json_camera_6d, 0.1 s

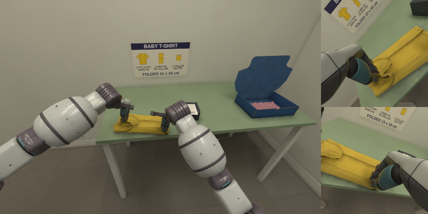R 21 121 795, -20 77 60, 14 -59 80, 0, tips 22 53 154, 33 67 156, 6 64 156. L -207 65 802, -14 79 60, -14 59 -80, 0, tips 21 -49 154, 30 -64 155, 7 -62 155. Base. Head -5 35. Camera 1381, 0 -82 -57
{"right": {"position": [0.021, 0.121, 0.795], "rotation": [-0.969, -0.246, -0.011, 0.140, -0.587, 0.797], "gripper": 0.000, "thumb": [0.022, 0.053, 0.154], "index": [0.033, 0.067, 0.156], "middle": [0.006, 0.064, 0.156]}, "left": {"position": [-0.207, 0.065, 0.802], "rotation": [0.980, 0.195, -0.033, -0.143, 0.586, -0.798], "gripper": 0.000, "thumb": [0.021, -0.049, 0.154], "index": [0.030, -0.064, 0.155], "middle": [0.007, -0.062, 0.155]}, "base": [0.000, 0.000, 0.000], "head": [-0.088, 0.609]}

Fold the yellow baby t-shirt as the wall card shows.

{"right": {"position": [0.022, 0.118, 0.799], "rotation": [-0.967, -0.253, 0.008, 0.140, -0.507, 0.851], "gripper": 0.000, "thumb": [0.025, 0.085, 0.139], "index": [0.028, 0.043, 0.145], "middle": [0.007, 0.051, 0.148]}, "left": {"position": [-0.206, 0.060, 0.813], "rotation": [0.979, 0.201, -0.033, -0.134, 0.512, -0.848], "gripper": 0.001, "thumb": [0.025, -0.085, 0.139], "index": [0.029, -0.040, 0.145], "middle": [0.007, -0.051, 0.148]}, "base": [0.000, 0.000, 0.000], "head": [-0.088, 0.609]}
